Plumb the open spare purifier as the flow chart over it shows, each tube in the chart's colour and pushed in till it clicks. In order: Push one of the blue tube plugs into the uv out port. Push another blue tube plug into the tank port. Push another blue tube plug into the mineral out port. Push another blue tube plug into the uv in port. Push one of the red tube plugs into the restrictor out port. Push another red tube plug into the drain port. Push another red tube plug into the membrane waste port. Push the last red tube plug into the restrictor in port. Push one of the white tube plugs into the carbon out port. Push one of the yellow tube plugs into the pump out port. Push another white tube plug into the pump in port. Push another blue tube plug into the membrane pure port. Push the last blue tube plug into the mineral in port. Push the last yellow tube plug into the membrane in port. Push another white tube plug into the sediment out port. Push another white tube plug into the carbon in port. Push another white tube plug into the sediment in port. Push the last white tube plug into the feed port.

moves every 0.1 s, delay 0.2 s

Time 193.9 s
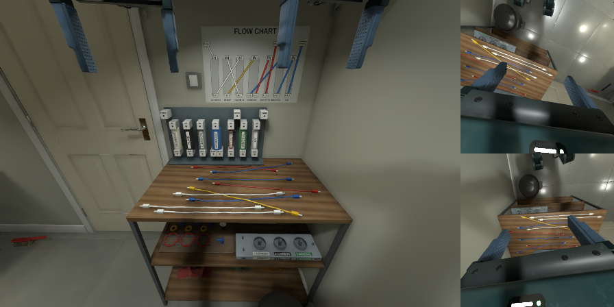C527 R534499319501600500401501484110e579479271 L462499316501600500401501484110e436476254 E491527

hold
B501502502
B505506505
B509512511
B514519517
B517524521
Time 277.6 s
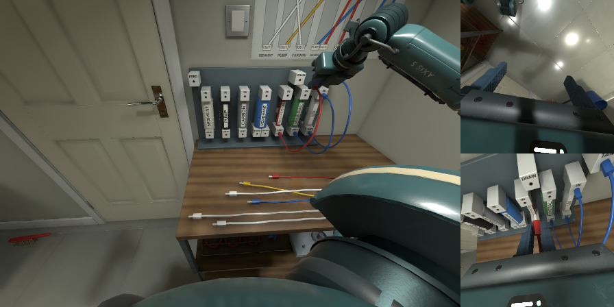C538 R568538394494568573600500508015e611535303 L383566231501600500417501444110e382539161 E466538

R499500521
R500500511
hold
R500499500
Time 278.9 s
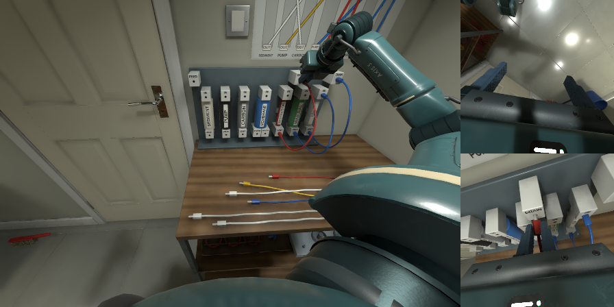C538 R567537409495567574600500507015e604541314 L383566231501600500417501444110e382539162 E466538

R500500505
hold
hold
R499500509502500501500
R499501513
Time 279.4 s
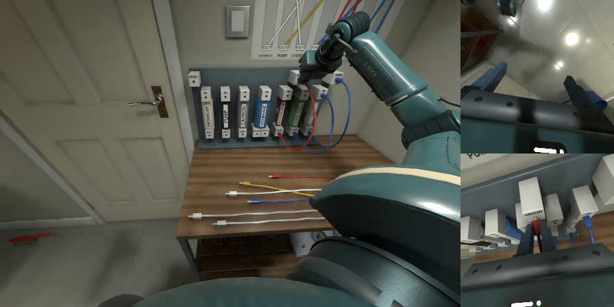C538 R567538410495568574600500507015e603542316 L383566231501600500417501444110e382539162 E466538

R499501514503500500500
R499501514503500500500
R499501514
R499501515
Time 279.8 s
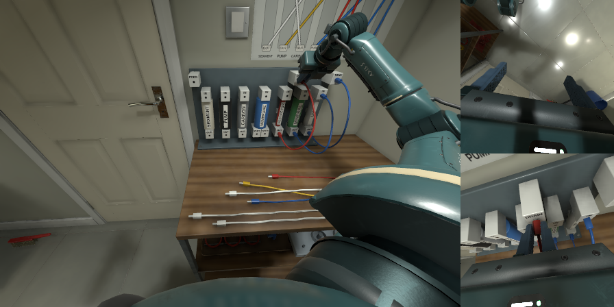C538 R567538412495568573600500507015e601542318 L383566231501600501417501444110e382539162 E466538

R499501515503500500500
R499501515502500500500
R498501515
R498500515502500501500
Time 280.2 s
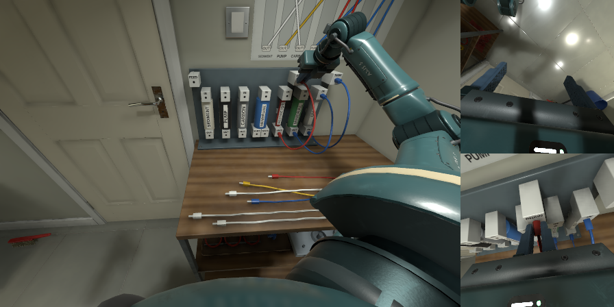C538 R567537412495569572600500507015e600543320 L383566231501600501417501444110e382539163 E466538

R498500516
R498500516502500500500
R498500517e496500505
R498500515
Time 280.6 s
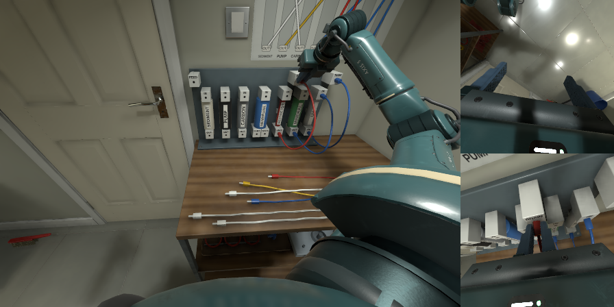C538 R567537413495571571600500507015e599543321 L383566232500600501417501444110e382539163 E466538

R499500508506500500500
R500502498507500501500
R499502496505500501500
hold
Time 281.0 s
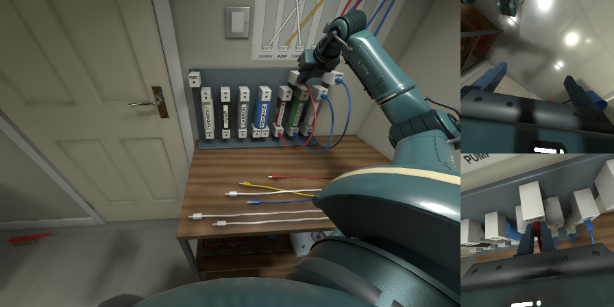C538 R567538412494567574600500507014e602542317 L383566231501600500417501444110e382539161 E466538

hold
hold
hold
hold
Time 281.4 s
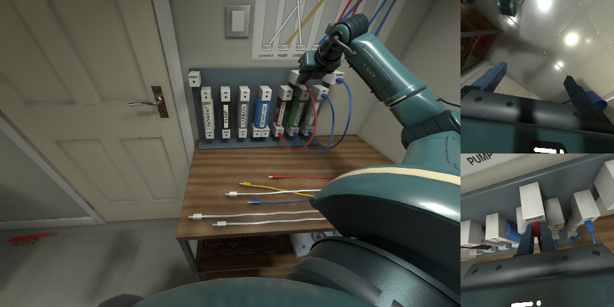C538 R567538412495566575600500507014e603542316 L383566231501600500417501444110e382539161 E466538

R500500498499500500510
R500499497
R501492491
R501485484
R501483474499500500500
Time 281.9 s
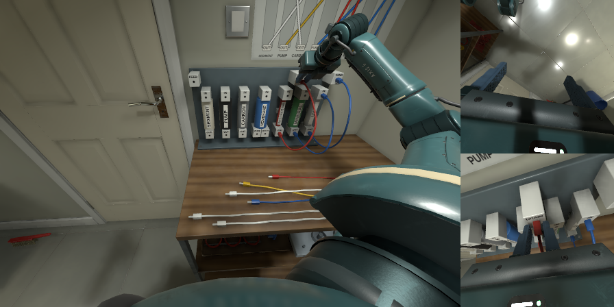C538 R567536411495566575600500507024e603541316 L383566231501600500417501444110e382539161 E466538

R502484469498500499500
R502486473498500499500
R501488481
R501493491
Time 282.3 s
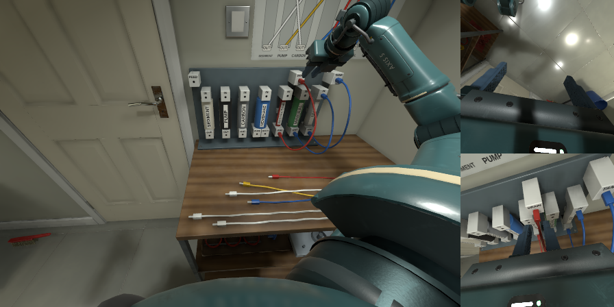C538 R568530400495567574600500507024e605540313 L383566231501600500417501444110e382539162 E466538

hold
hold
hold
hold
B501503498
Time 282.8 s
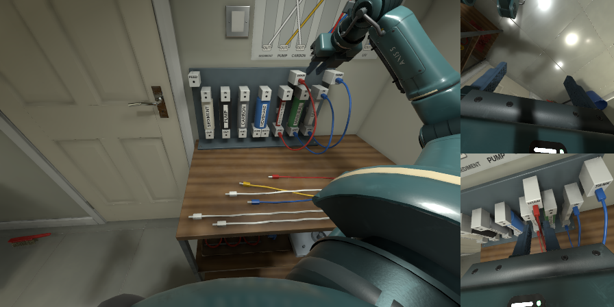C538 R568528397495568573600500507024e606539311 L383566231501600500417501444110e382539161 E466538

B504508495
B507515492
B509520490
B511525487
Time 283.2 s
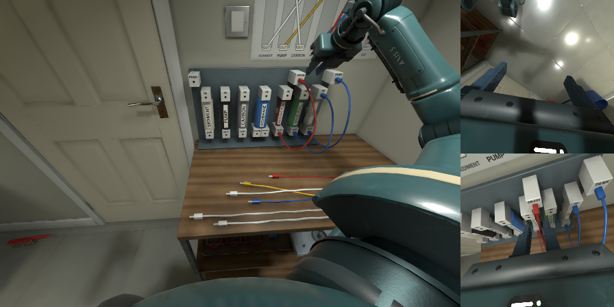C538 R568528397495568573600500507024e606539312 L383566231500600500417501444110e383539161 E466538

B514529485
R499500500 B515532483
B516534482
B517535480
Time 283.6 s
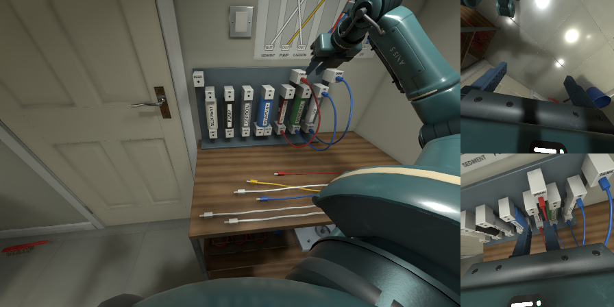C538 R568528397495568573600500507024e607539312 L383566231500600500417501444110e384539161 E466538

B517535480
B516535481
B516533482
B515531483
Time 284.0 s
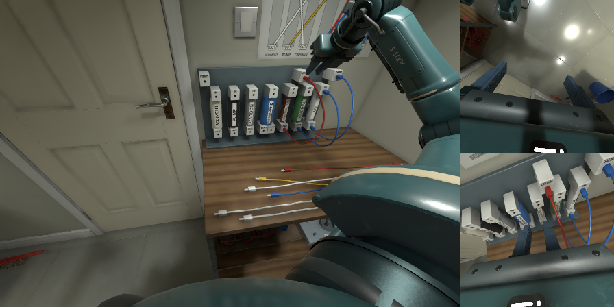C538 R568528397495568573600500507024e606539311 L383566231501600500417501444110e382539161 E466538

B513527486
B510523488
B508517491
B505511494
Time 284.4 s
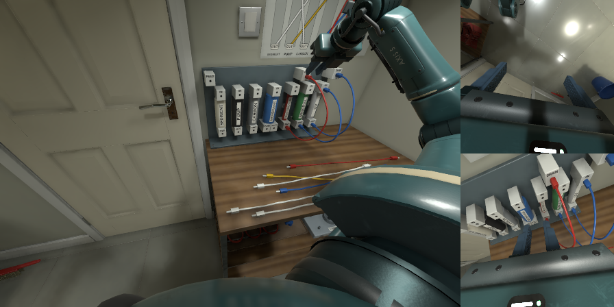C538 R568528397495568573600500507024e607539312 L383566231501600500417501444110e384539161 E466538

B503506497
hold
hold
hold
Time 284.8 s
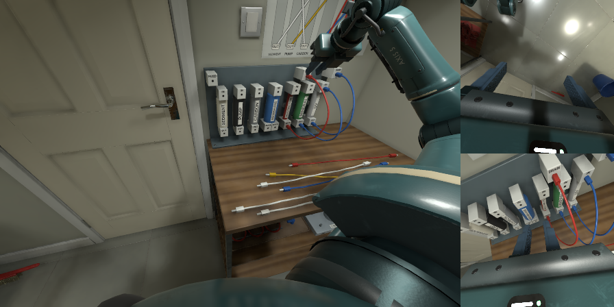C538 R568528397495568573600500507024e606539312 L383566231501600500417501444110e382539162 E466538

hold
hold
R502507493500498500503
R505515486500495500500
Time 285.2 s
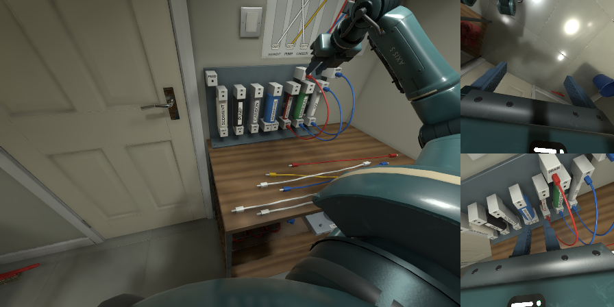C538 R568528397495568573600500507024e606539312 L383566231501600500417501444110e382539161 E466538

R508522479501491500500
R508526475500487500500
R509529473500484500500
R510531472500482500500
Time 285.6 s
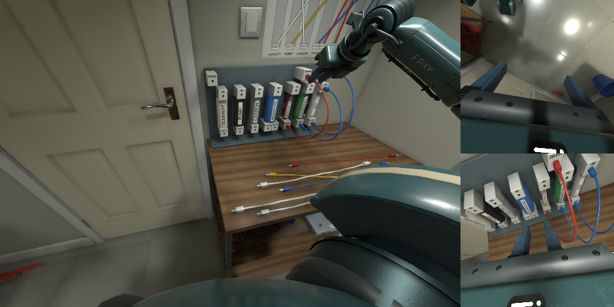C538 R571537389486568572598499519027e616532293 L383566231501600500417501444110e382539162 E466538

R511533471500482500500
R510533471500481500500e508514461
R510534472500481500500e505518468
R510534472500482500500e503519471
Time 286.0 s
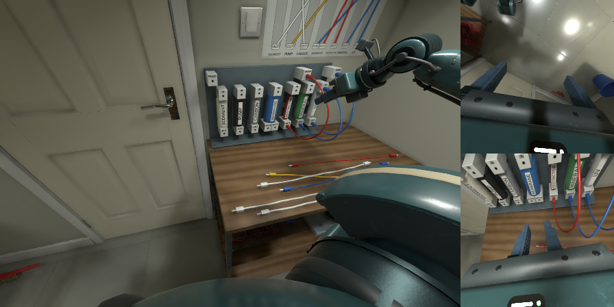C538 R575551376467568566590500544027e621534273 L383566231501600500417501444110e382539162 E466538

R510535472500482499500e501519476
R509534473500481499500e500520480 Le500500501
R510535474499481500500e499521485
R510536475500481500500
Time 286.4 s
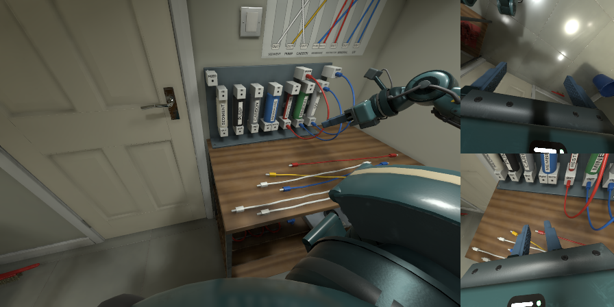C538 R579565364451567555574500567027e622542262 L383565231501600500417501444110e382539162 E466538

R510538476500481499500
R510538477500482499500
R509540482500482500500
R507540489500482500500e499516510
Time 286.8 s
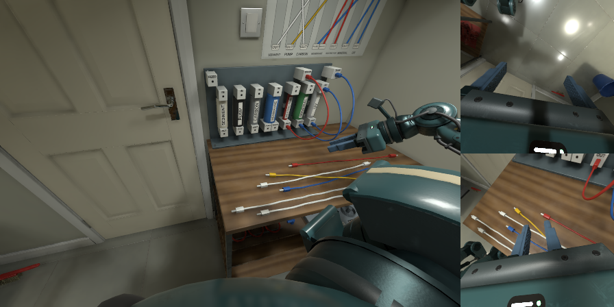C538 R583580355439567542556500583027e621549258 L383566231501600500417501444110e382539161 E466538

R503533507500482499500
R498525525500481499500
R494518537500481499500
R492513540500483500500
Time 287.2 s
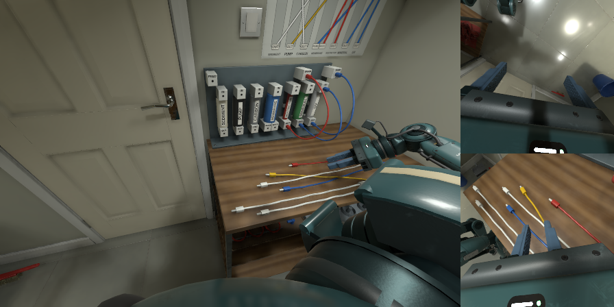C538 R585594354430567524532500595027e620555263 L383566231501600500417501444110e382539162 E466538

R490511537500485500500
R490512531500487500500
R491513521500492499500
R493513511500497499500
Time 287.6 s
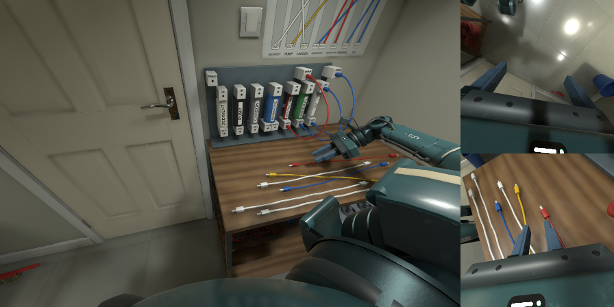C538 R582600370426567505507500600027e617552290 L383566231501600500417501444110e382539161 E466538

R496508504
R499503502501500500500
hold
hold
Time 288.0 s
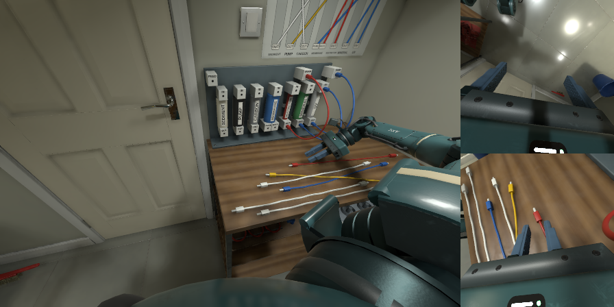C538 R579605374426567501502500600027e612549301 L383566231501600500417501444110e382539161 E466538

R490505500
R481512500500499500500
R477517501
R479520501e495493512
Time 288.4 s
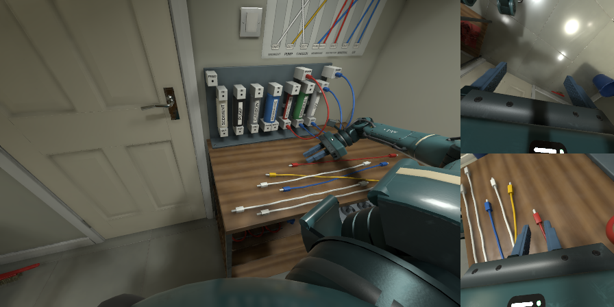C538 R575607374426567501501500600027e612548302 L383566231501600500417501444110e382539162 E466538

R485518500
R492515500
R497508500500500500500
hold
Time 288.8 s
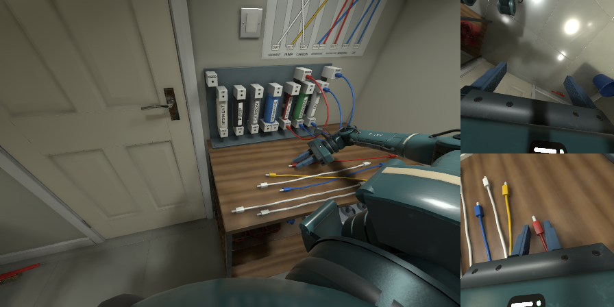C538 R568615374426567501501500600027e610547306 L383566231501600500417501444110e382539161 E466538

hold
R500501500500500500473
hold
hold
hold
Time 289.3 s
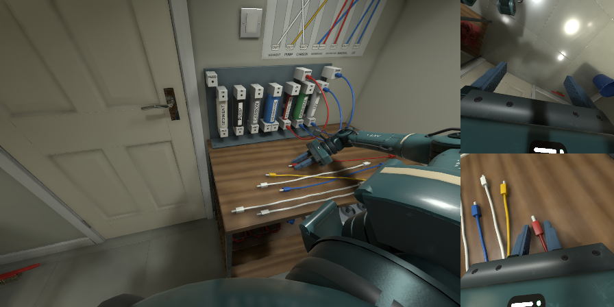C538 R568616374426567501501500600018e610547306 L383566231501600500417501444110e382539162 E466538

hold
hold
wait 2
R500493495
R499485490500502500500
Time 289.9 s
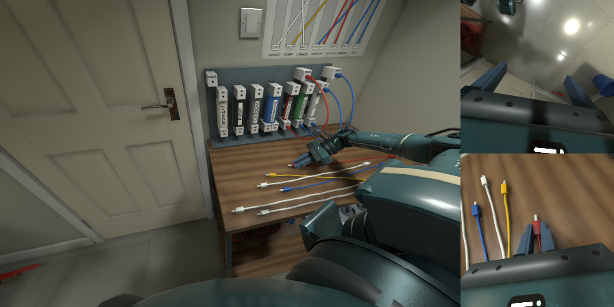C538 R568616374426567501501500600014e610547306 L383566231501600500417501444110e382539161 E466538

R494483487500507500500
R488487488499513500500
R483490486499517500500
R481491486500518500500
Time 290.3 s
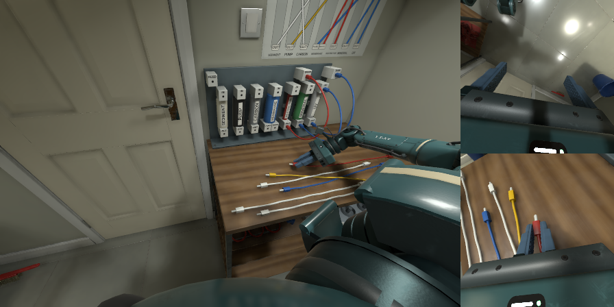C538 R566610369427567508511500599014e615549294 L383566231501600500417501444110e382539161 E466538

R479488500501518501500
R479486519500518501500
R485488534499518501500
R494490541500519500500
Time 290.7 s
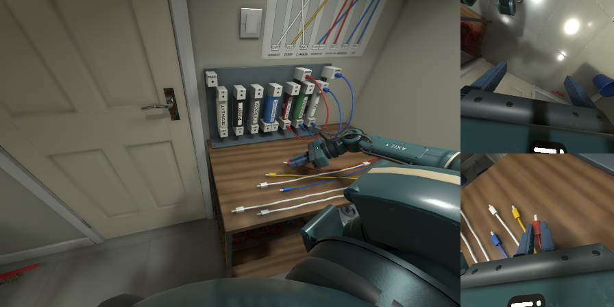C538 R558606368430567525534500594014e619548286 L383566231501600500417501444110e382539162 E466538

R499492543500519500500
R501493543500519500500
R502494541500519500500
R502494540500519500500
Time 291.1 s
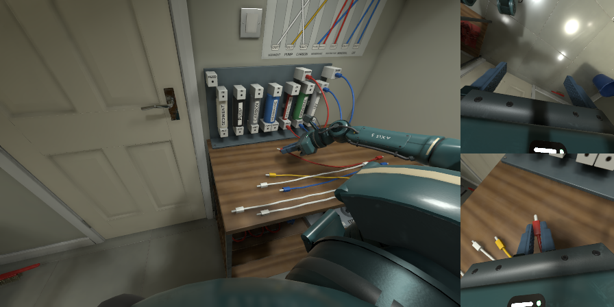C538 R555601388441567545561500579014e615544296 L383566231501600500417501444110e382539161 E466538

R503494540501519500500
R503495539501519500500
R503495537500519500500
R503495536499520500500
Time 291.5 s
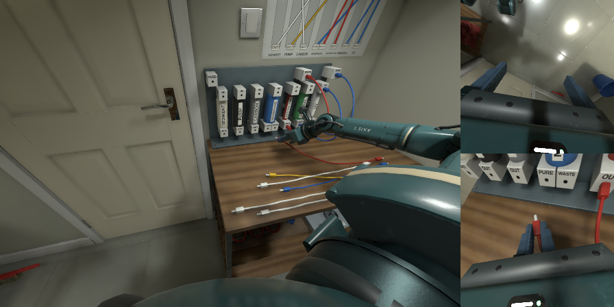C538 R556599403453567558578500563014e612543303 L383566231501600500417501444110e382539161 E466538

R504496532500519500500
R505498526500518500500
R506502510500515500500
R506504496500511500500
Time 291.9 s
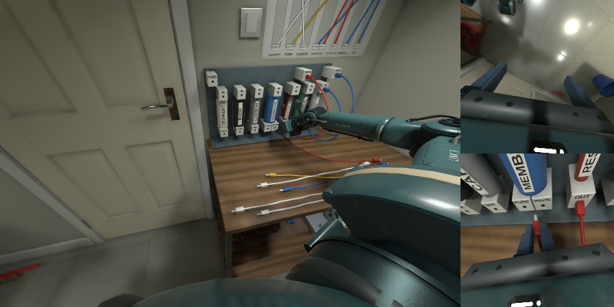C538 R557597417471567569592500539014e605544313 L383566231501600500417501444110e382539161 E466538

R503504498500506500500
R499502508
R498501509500501500500
R499500504
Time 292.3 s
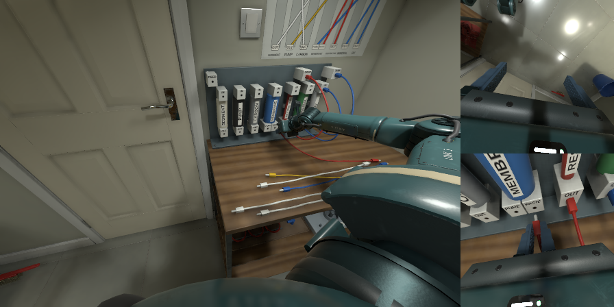C538 R559598419480567572596500527014e604544314 L383566231501600500417501444110e382539162 E466538

hold
hold
R498500504500500501500
R498500508501500501500
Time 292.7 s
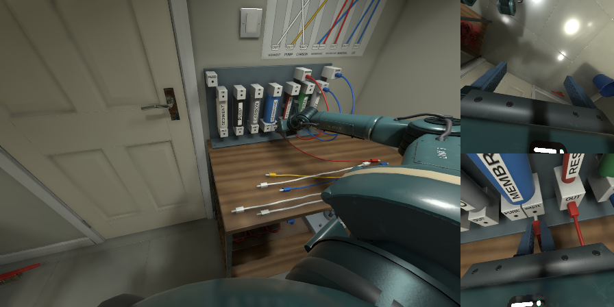C538 R558599421481567572597500526014e602544316 L383566231501600500417501444110e382539161 E466538

R497500510
R498500510
R498500506
hold
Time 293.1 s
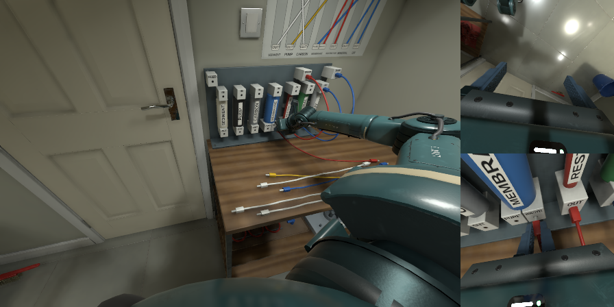C538 R558599424480566572597500526014e600545319 L383566231501600500417501444110e382539162 E466538

hold
hold
R498500507
R497500511502500501500
R496500512
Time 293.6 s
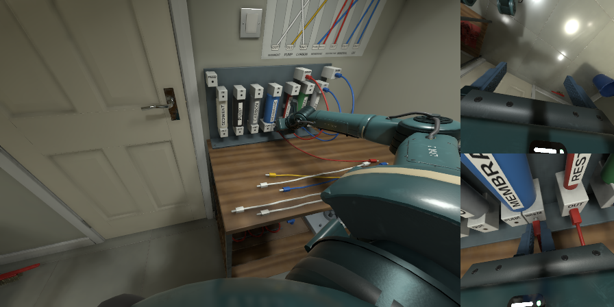C538 R557599425480566572597500526014e599545319 L383566231501600500417501444110e382539162 E466538

R496500513
R496500513
R496500513502500500500
R496499512501500500500
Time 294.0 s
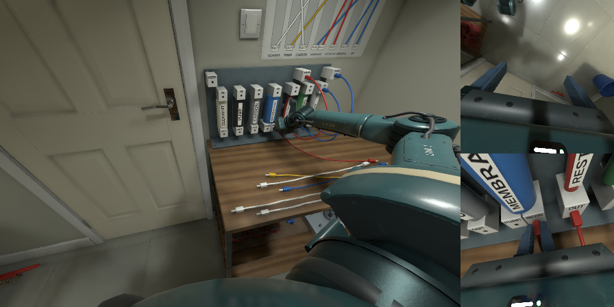C538 R557599426480566572597501526014e598545321 L383566231501600501417501444110e382539162 E466538

R496499512
R496499512501500501500
R496499513
R496498513501500500500
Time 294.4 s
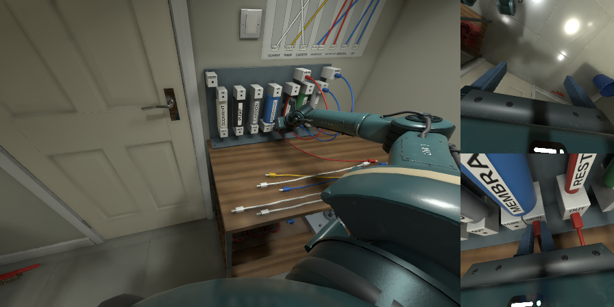C538 R557599427481567571597500526014e598545322 L383566231501600501417501444110e382539162 E466538

R496498514
R496498514502500501500
R496498513
R498499506505500501500
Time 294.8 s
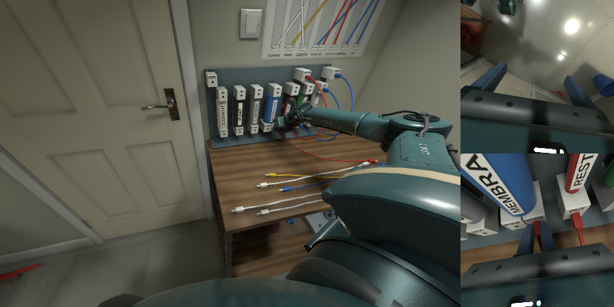C538 R557599427482570569597500525014e597545322 L383566231501600501417501444110e382539162 E466538

R500499498506499501500
R500499497
R499499497
R499499497501500501500
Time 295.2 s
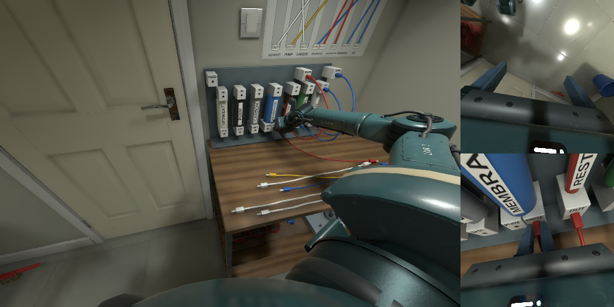C538 R557599426481567572597500526014e599545320 L383566231501600500417501444110e382539161 E466538

hold
hold
R500499499500499500513
R500499498
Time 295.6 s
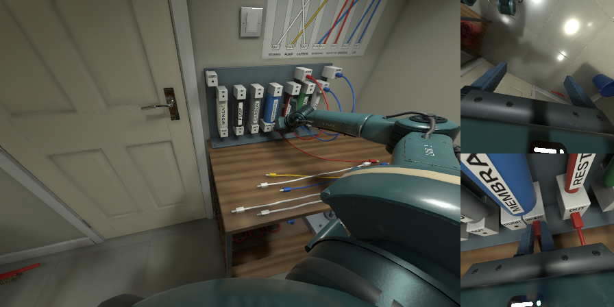C538 R557599426481566573597500525014e599545320 L383566231501600500417501444110e382539161 E466538

R502495491
R504491483501501500500
R507489473501503500500
R509490463500506500500
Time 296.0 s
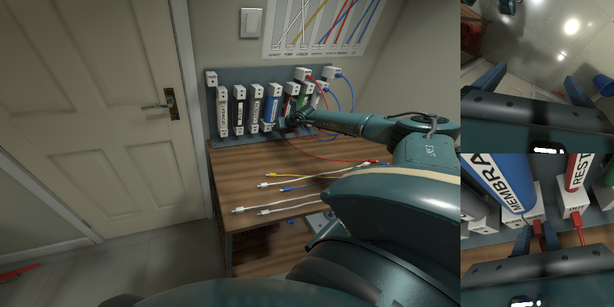C538 R558597424480566572597500526027e602544317 L383566231501600500417501444110e382539161 E466538

R511493457499511500500e522497469
R512495454499515500500e519499471
R514496453500518500500e517500471 Le500500501
R518496455500519500500e514499473
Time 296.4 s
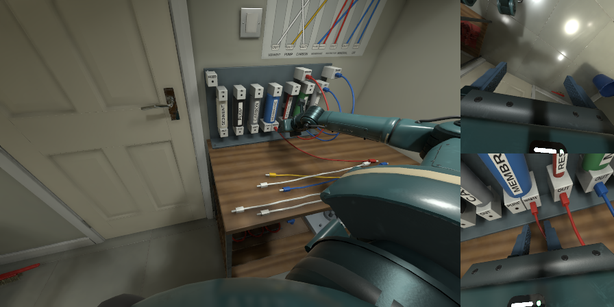C538 R562593407489566574599500514027e611542305 L383566231501600500417501444110e382539162 E466538

R524498458499519500500e514499473
R531500461499518500500e512499471
R537500467499518500500e511500472
R542501471499519500500
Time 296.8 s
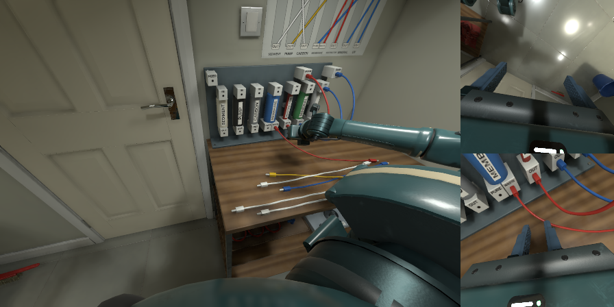C538 R569591391507566575600500490027e615542295 L383566231501600500417501444110e382539162 E466538

R543501476500519500500
R546502479500519500500
R546502482499518500500
R548502484499518500500
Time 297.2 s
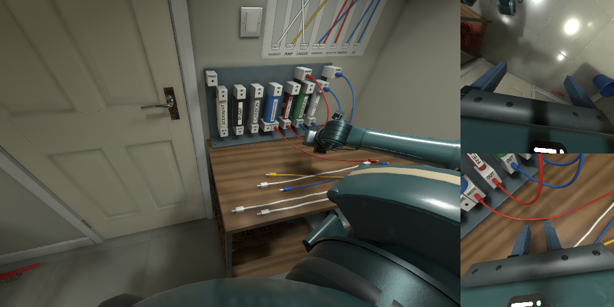C538 R588591377529566569592501460027e620541281 L383566231501600500417501444110e382539161 E466538

R548501486499518500500
R548501488500518500500e501502490
R548502490500518500500e501504492
R549502490500518500500
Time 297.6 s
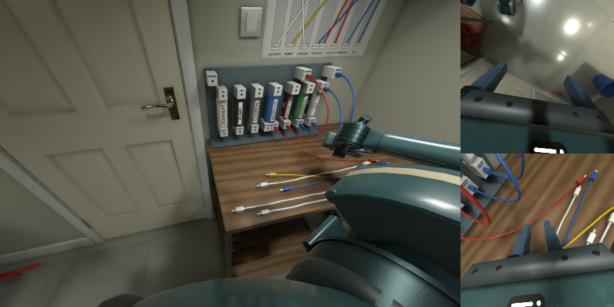C538 R606592371545567560580500440027e621540276 L383566231501600500417501444110e382539161 E466538

R549502491500519500500
R548503493500518500500
R548504496500518500500
R547505500500518500500
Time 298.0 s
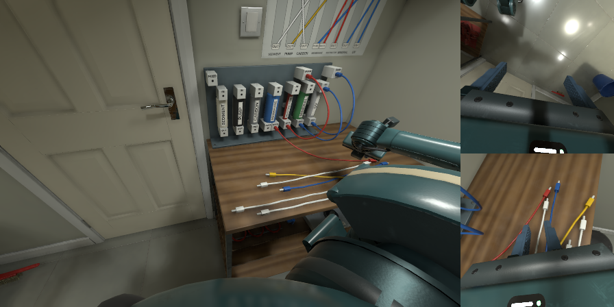C538 R627593367559567546561501421027e621541273 L383566231501600500417501444110e382539162 E466538

R534508513499518500500
R520512525499518500500
R505516531500515500500
R497517529500513500500
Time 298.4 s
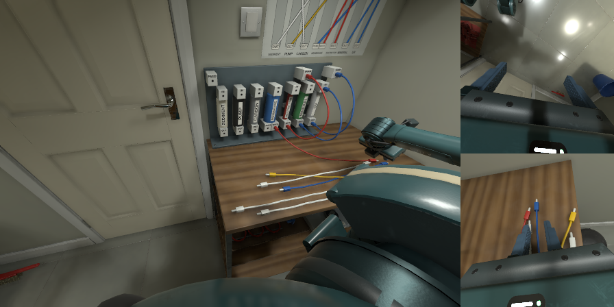C538 R647596370570567526534500406027e619542286 L383566231501600500417501444110e382539162 E466538

R497517521500508500500
R501515512501504500500
R502509504
R500503501500500500500
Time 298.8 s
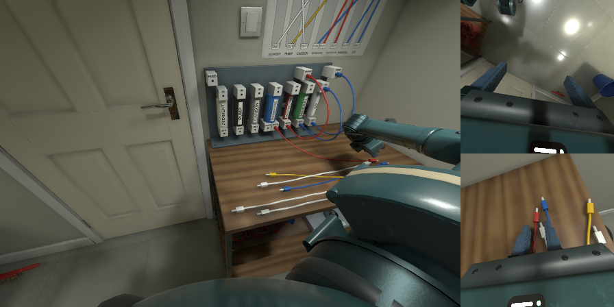C538 R648602379573567514519500402027e613543300 L383566231501600500417501444110e382539161 E466538

hold
hold
R509505502
R519511503
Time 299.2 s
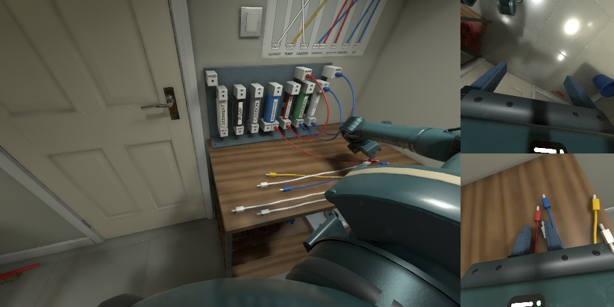C538 R648604380573567513518500402027e612543302 L383566231501600500417501444110e382539161 E466538

R522517504500499500500
R521520504
R515518503
R508514501
